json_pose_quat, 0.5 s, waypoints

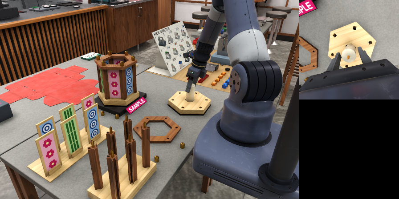R 376 -321 102, 21 1 -98, -1 -100 -1, 56. Base. Camera -20 666 628, 47 -73 -49, -84 -54 -1
{"arm": {"position": [0.376, -0.321, 0.102], "rotation": [0.006, -0.994, 0.008, -0.107], "gripper": 0.056}, "base": [0.000, 0.000, 0.000]}

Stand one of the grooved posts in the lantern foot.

{"arm": {"position": [0.376, -0.315, 0.153], "rotation": [0.006, -0.995, 0.008, -0.101]}}
